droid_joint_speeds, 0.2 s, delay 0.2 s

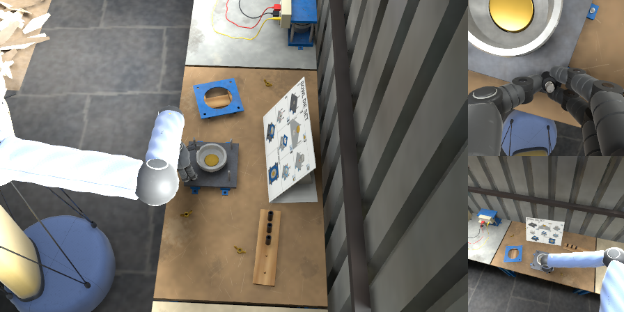R joints 89 35 -121 107 -60 -22 -101, 716 -207 81, 19 -7 -98, -17 -98 4, 6, tips 0 -15 176, 15 14 178, -15 13 178. Torso joints 926. Base. Camera 500 -1226 1811, 20 50 -84, 93 -38 -1

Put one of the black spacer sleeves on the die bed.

[0.00, 0.00, 0.00, 0.00, 0.00, 0.00, 0.00, 0.95, 0.000, -0.029, 0.008, 0.000, 0.028, 0.009, 0.000, 0.023, 0.007, 0.000, 0.000, 0.000, 0.00]
